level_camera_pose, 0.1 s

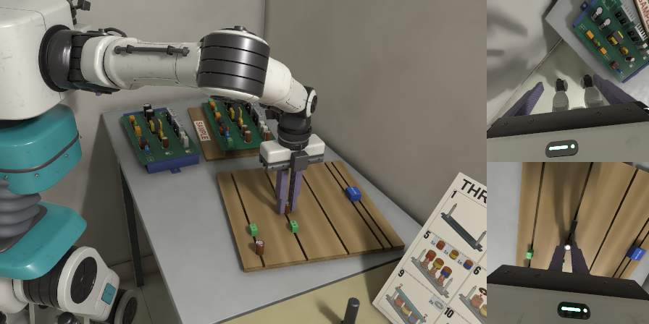R 116 609 772, 0 100 0, 94 0 35, 16. L -433 466 1078, 0 100 0, 97 0 -23, 128. Base. Camera 643, 2 54 84, 100 -3 0
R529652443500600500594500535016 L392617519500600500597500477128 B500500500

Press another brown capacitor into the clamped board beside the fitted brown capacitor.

R529649443500600500594500534000
